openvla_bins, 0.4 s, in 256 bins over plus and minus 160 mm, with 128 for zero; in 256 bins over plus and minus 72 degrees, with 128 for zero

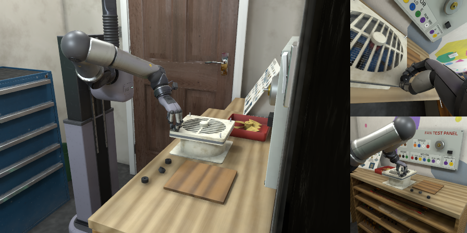R -4 37 982, -1 94 34, 58 28 -77, 15, tips 12 25 104, 20 53 105, 5 52 104, -8 36 47. Base. Camera 463, 0 -94 -33

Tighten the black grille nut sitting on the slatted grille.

128 128 128 128 200 153 0 128 128 128 128 128 128 128 128 128 128 128 128 128 128 128
